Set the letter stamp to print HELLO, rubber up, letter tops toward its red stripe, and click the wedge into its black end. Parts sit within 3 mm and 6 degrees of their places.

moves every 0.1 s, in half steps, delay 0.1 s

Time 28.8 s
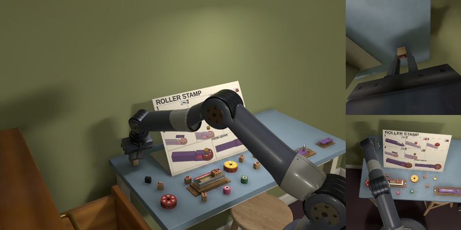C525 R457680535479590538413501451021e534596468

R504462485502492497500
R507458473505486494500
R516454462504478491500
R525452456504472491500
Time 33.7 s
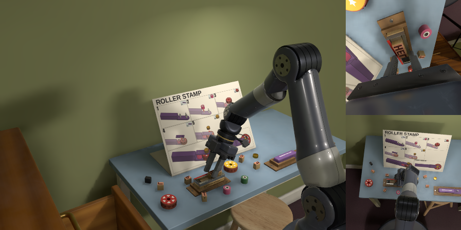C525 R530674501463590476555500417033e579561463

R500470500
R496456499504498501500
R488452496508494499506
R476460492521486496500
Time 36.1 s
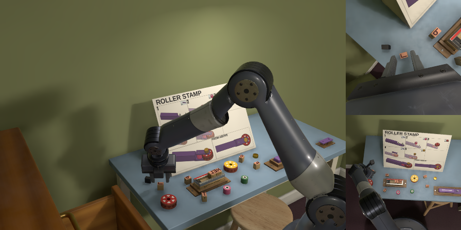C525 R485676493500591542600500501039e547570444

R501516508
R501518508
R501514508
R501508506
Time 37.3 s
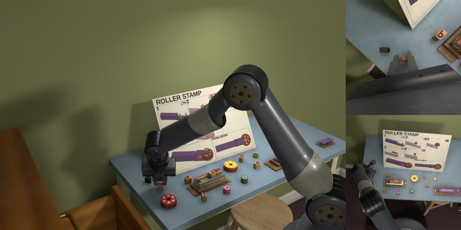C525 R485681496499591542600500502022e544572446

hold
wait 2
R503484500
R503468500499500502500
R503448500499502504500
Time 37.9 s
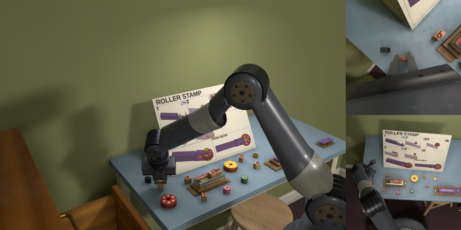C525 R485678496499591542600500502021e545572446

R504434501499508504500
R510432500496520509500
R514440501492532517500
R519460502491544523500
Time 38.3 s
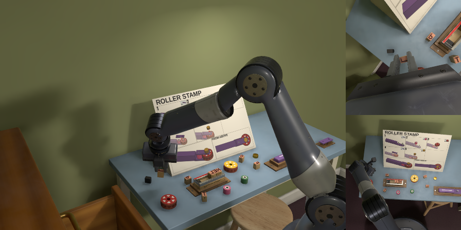C525 R486665496498592540599506491021e552566444

R520480503488550526500
R522492501486554529500
R522496501486556529500
R522498501485556526500
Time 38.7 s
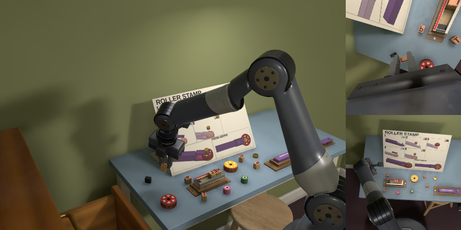C525 R491661496492594533586523454021e558562444

R522500501485556526500
R522500501485556526500
R523498499484556525500
R522498501483556522500
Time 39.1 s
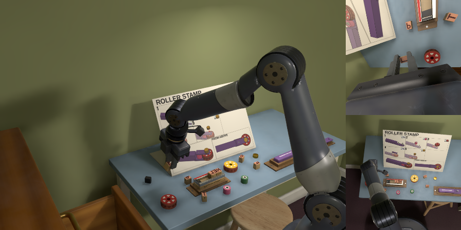C525 R495661496485595526553530420021e564560444

R523500502482558521500
R522500501482556521500
R523498499483558520500
R523498499482558517500
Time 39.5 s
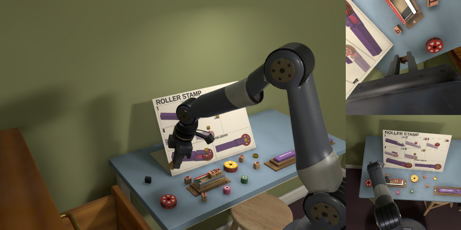C525 R500661497479596521508523403021e568558444

R522498501481558516500
R522498501482558514500
R523500502480558513500
R522500501480558513500
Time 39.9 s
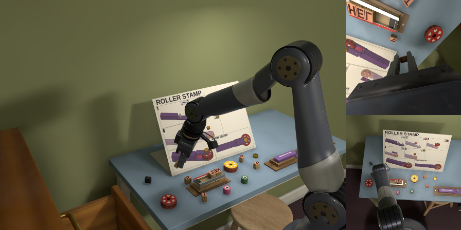C525 R504661497476596517463507407021e572556444

R522498501479560512500
R522498501478558509500
R523500502477558508500
R522500501474558508500
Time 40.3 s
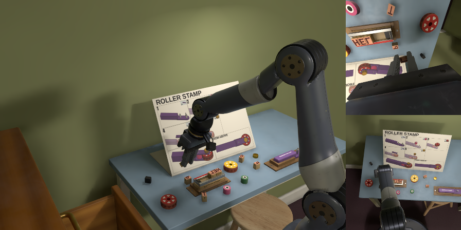C525 R509661497475596512426489433021e575555444

R523498499474558508500
R523498499474558505500
R522498501472556504500
R519500502470556503500
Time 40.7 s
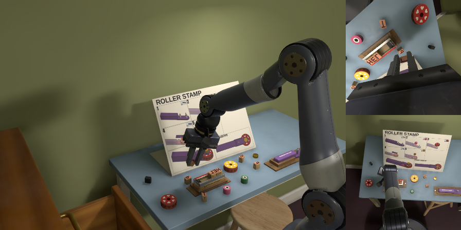C525 R514661497473596504406475476021e577555445

R522500501469556502500
R522500501470556500500
R522498501470554500500
R522498501468554499500
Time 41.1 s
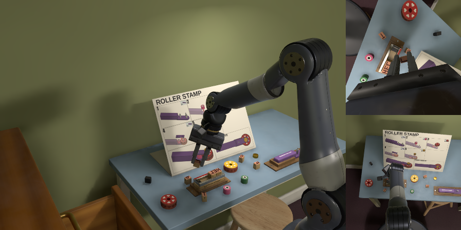C525 R518661498471596495405472517021e578556448

R520500503467554498500
R519502502468554496500
R520502500469552495500
R518510499472546494500
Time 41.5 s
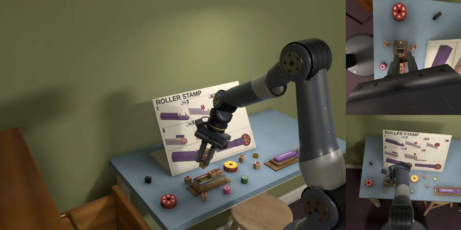C525 R523661498468593483425486564021e580556452

R514518501476538495500
R512520501485526496500
R507516500492516497500
R503508500
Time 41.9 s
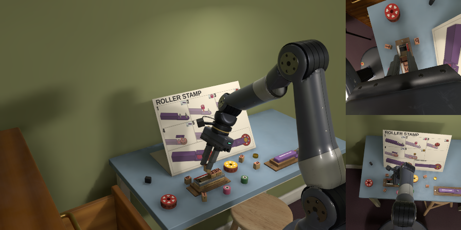C525 R525665498465591477442498581021e580558456

hold
R501498498500500500500
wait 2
R500504500
R501508498
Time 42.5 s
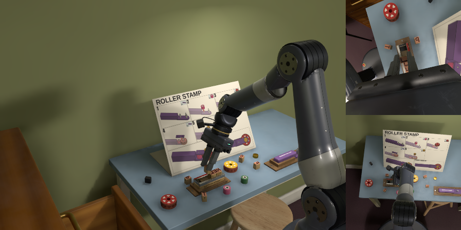C525 R526666498465591477445500583021e579558456

R501514498
R501516498
R501518498
R502520501
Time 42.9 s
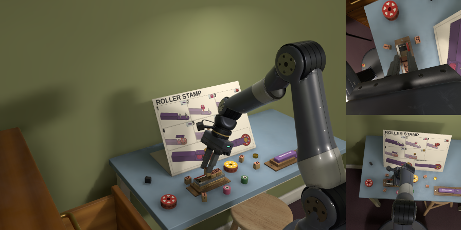C525 R525669498465591477445500583021e578559458

R502518501
R503514500
R504512501
R504510501
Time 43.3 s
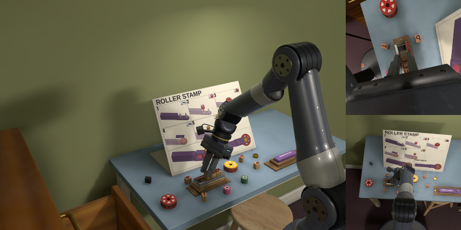C525 R526673498465591477445500583021e577560460

R502506501
R500504500
hold
hold
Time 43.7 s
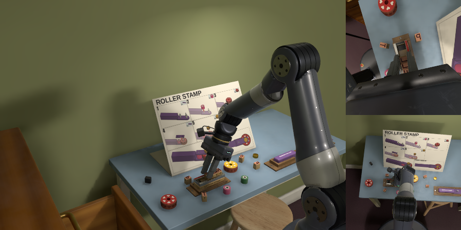C525 R526674498465591477445500583021e577561461

R501502498500500500512
hold
hold
hold
R502490501
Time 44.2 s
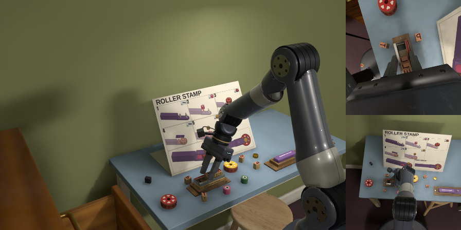C525 R526675498465591477445500583033e577561461

R502476501
R503462502500502500500
R508450509501506498500
R520452517505516496506
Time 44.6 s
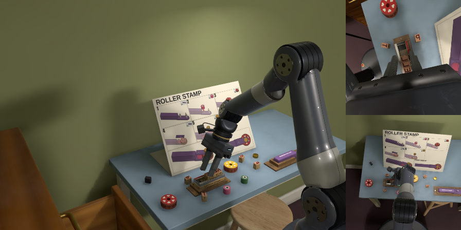C525 R526670499465591477445500584033e578559458

R533468529512526494500
R545484541522536491500
R552494551533546489500
R557498555536550489500
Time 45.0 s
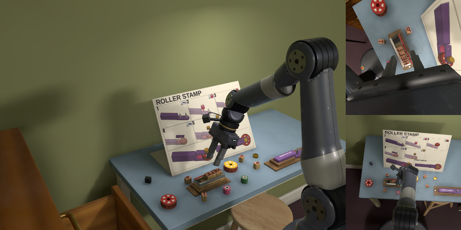C525 R532663504466593489458496591039e584555451

R563500559532554491500
R567500564517556498500
R569500568498554506500
R570506570484550515500
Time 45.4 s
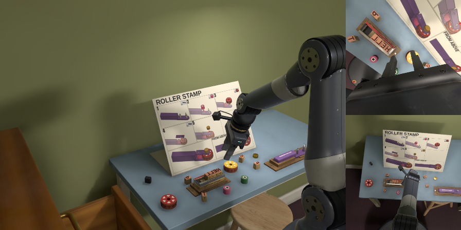C525 R544662516474594522494476597039e589553446

R566512566476546522500
R559522561478542523500
R551536555484538521500
R535544543492530514500
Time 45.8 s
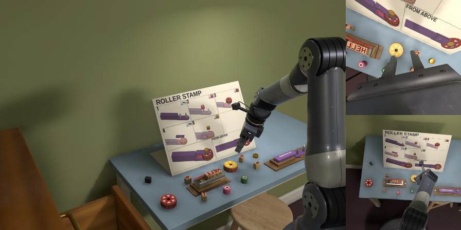C525 R561665532468593519536493593039e593556457

R519544529497520508500
R505536516500510503500
R498524509
R496510502
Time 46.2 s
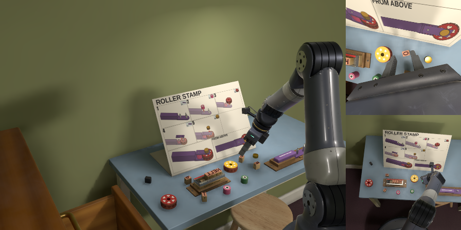C525 R566673539465591520551501586039e594561468

R498502499500500500500
hold
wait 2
R498500499
hold
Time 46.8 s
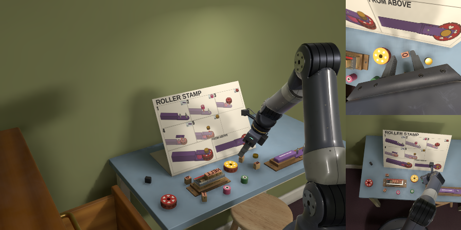C525 R565676540465591521551500586039e594562469

R498500499
hold
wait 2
R502502501
R502504501
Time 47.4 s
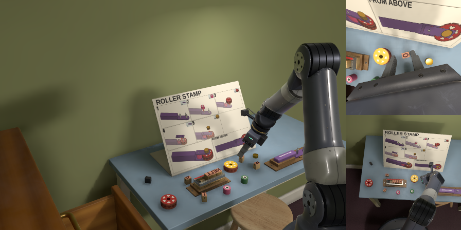C525 R565676540465591521551500586039e594562469

R502508504
R500512507
R497516508
R495516504
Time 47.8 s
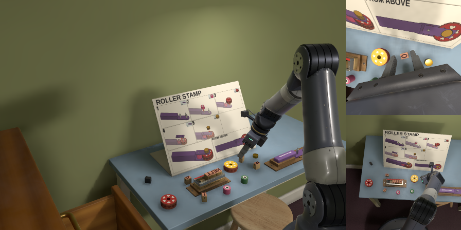C525 R565678541465591521551500586039e593563471

R493514502
R496510502
R499506502
hold
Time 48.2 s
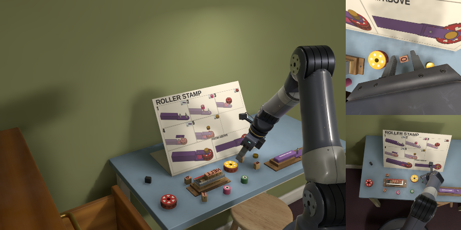C525 R564681542465591521551500586039e593565474

hold
R501500498500502500461
hold
hold
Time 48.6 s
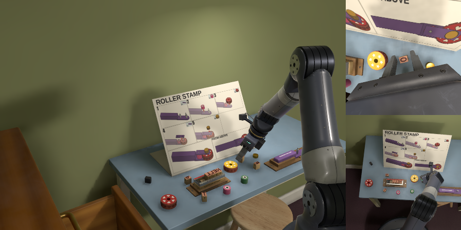C525 R564682542465591521552500585033e592565474

hold
hold
hold
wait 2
R500484500
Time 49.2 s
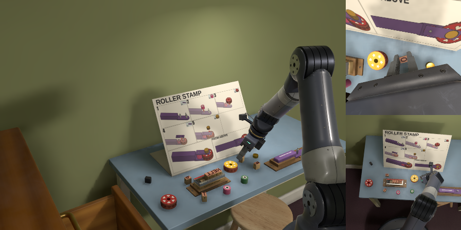C525 R564682542465591521552500585021e592565474

R498466499500498500500
R496448495501496498500
R491436488501492498500
R477430473502484494500
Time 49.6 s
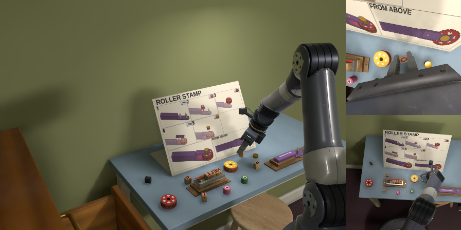C525 R563673541465591521550500587021e593563470

R465436459507476488500
R455452447514468481500
R448474439519464477500
R445488437525462476500
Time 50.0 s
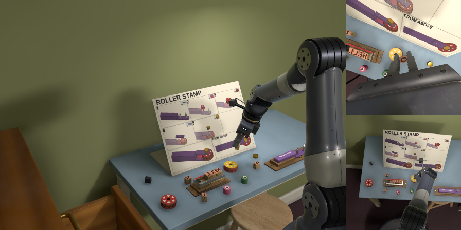C525 R556662534470593521535490593021e591556456

R445496437524460481500
R440498433515458486500
R438500429502454494500
R442500434486452502500
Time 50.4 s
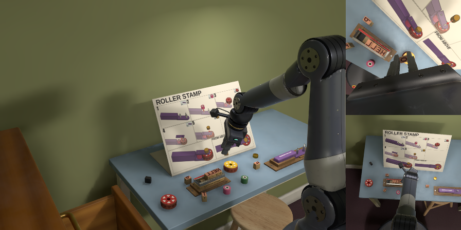C525 R543660519477593528503472596021e588553445

R445500439472452507500
R449502445464454508500
R451508446463456510500
R456516452470462510500
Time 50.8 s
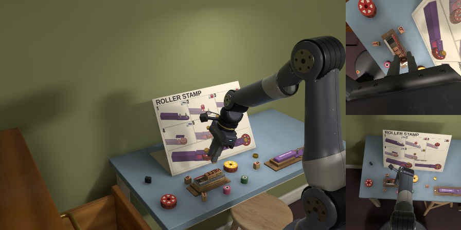C525 R530661504468595499465490593021e585554447

R462522457477466511500
R474522468487476508500
R484518481494486505500
hold
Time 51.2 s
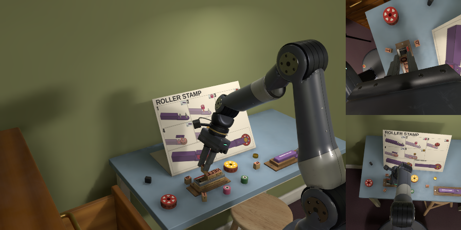C525 R522666496466591478446499584021e579558454

R498502499
hold
hold
R503502500
R503508500
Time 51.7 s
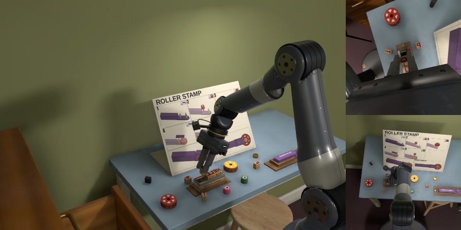C525 R522666496465591477445500583021e578558455

R501514498
R501516498
R501518498
R502520501501500498500
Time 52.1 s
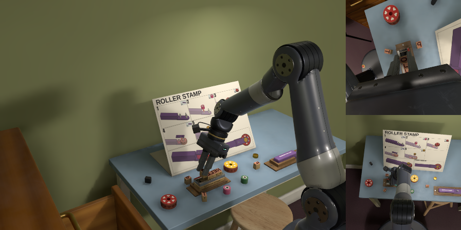C525 R522669495465591477445500583021e577559457

R502518501
R503514500
R504512501
R503510502
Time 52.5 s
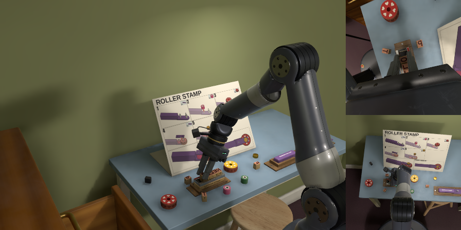C525 R522674496466591478445500583021e575560459

R502506501
R503502500
R503500500
hold
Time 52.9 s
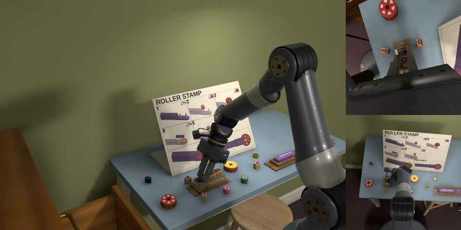C525 R523675496466591478445500583021e575561460

hold
R500500500500500500512
hold
hold
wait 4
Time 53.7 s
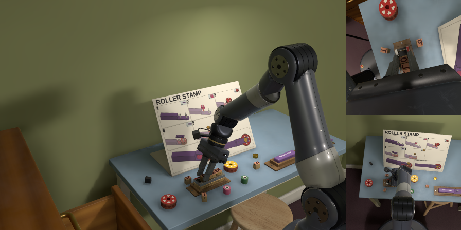C525 R522675496466591478445500583030e575561460

hold
R501492498
R501478498
R497462500
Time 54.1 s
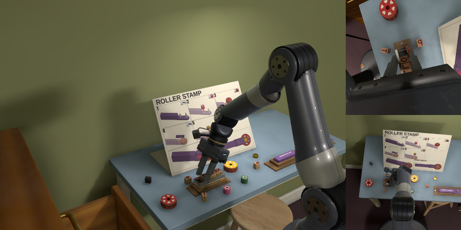C525 R522674496466591478445500583033e575561460

R492448501504498498500
R482450501514492495506
R466466502525488493500
R449482505538484493500
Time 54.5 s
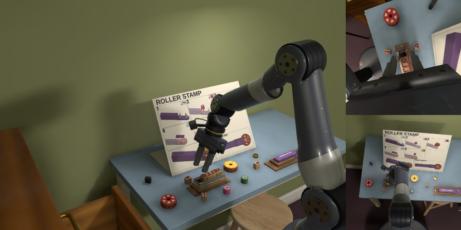C525 R519664496469594483441495581039e577558454

R439494505549480491500
R426498505550476493500
R415500507544470495500
R411500509536466489500
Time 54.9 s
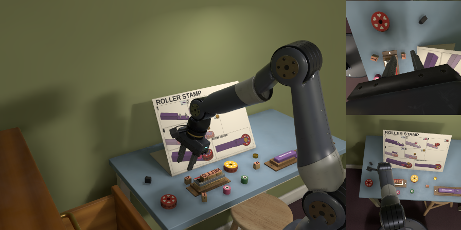C525 R504662497475596511428474565039e573557447

R408500509527466477500
R415504507522470467500
R422512507522474457500
R437522508522480457500
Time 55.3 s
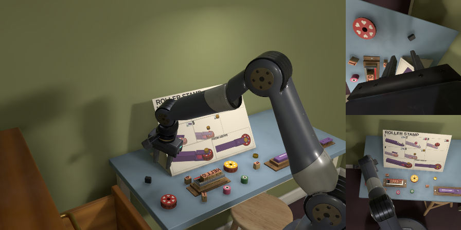C525 R485663499490596526410480540039e557564447

R448536509522482464500
R463542510517486473500
R479542512511492486500
R492534511505496494500
